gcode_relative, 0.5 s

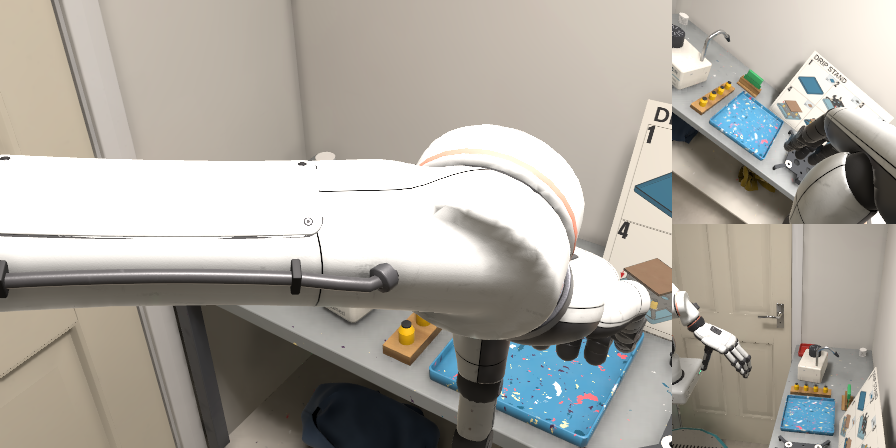R 439 -267 1124, 0 0 -100, 100 0 0, 136, tips 21 -16 175, 30 148 177, 6 149 178, -18 150 173, -40 147 146. Base. Camera 21 -410 1603, 66 48 -57, 55 -83 -6

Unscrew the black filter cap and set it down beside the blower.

G91 G1 X1.6 Y0.0 Z-0.6
M100 (base) 106.9 17.4 -0.1
